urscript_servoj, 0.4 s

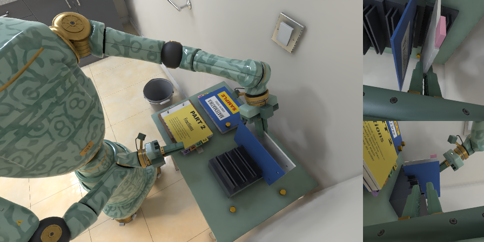R joints 66 1 -118 86 -32 -71 -134, 447 175 113, 70 71 2, -7 4 100, 12. L joints 66 35 -39 58 89 -86 -1, 685 327 168, 45 -28 -85, 54 84 0, 5. Torso joints 343. Base. Camera 637 -45 750, -32 42 -85, 87 49 -8
servoj([1.1471, 0.0260, -2.0569, 1.5097, -0.5519, -1.2371, -2.3305]) # right
rq_move(226) # right
servoj([1.1585, 0.6026, -0.6810, 1.0116, 1.5588, -1.4928, -0.0122]) # left
rq_move(244) # left
set_torso([0.343])
set_base([0.000, 0.000, 0.0000])

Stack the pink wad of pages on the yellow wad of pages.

servoj([1.1896, 0.1389, -2.0831, 1.6035, -0.7488, -1.1395, -2.0830]) # right
rq_move(184) # right
servoj([1.3081, 0.6436, -0.6775, 1.0876, 1.6891, -1.7266, 0.1616]) # left
rq_move(255) # left
set_base([0.000, 0.000, 0.0001])
